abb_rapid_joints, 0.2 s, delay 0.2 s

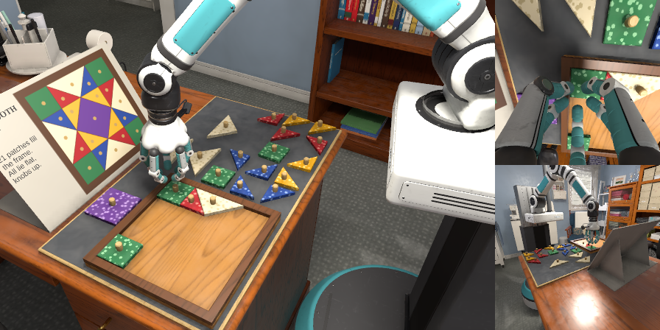R joints -13 44 94 -2 39 -106, 631 127 93, 5 -1 -100, -51 86 -4, 28, tips 0 -22 147, 21 -7 147, 13 18 147, -13 18 147, -21 -7 147. Torso joints 686. Base. Camera 241 770 704, 23 -74 -63, -95 -30 1
MoveAbsJ [-13.0,43.9,94.3,-2.2,39.1,-106.1], vmax, fine, tool0;
g_MoveTo 27.6;
Set_thumb [0.0,-21.9,146.5];
Set_index [21.0,-6.5,147.0];
Set_middle [12.8,17.6,146.8];
Set_ring [-12.8,17.6,146.7];
Set_little [-20.9,-6.7,146.9];
Set_torso [686.2];
Set_base [0.0,0.0,0.0];

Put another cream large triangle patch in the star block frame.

MoveAbsJ [-2.7,41.6,98.7,-1.5,37.7,-119.4], vmax, fine, tool0;
g_MoveTo 27.9;
Set_thumb [0.0,-22.5,146.5];
Set_index [21.1,-6.5,147.0];
Set_middle [13.0,17.6,146.8];
Set_ring [-13.0,17.6,147.0];
Set_little [-21.0,-6.7,146.9];
Set_base [0.2,0.1,0.0];
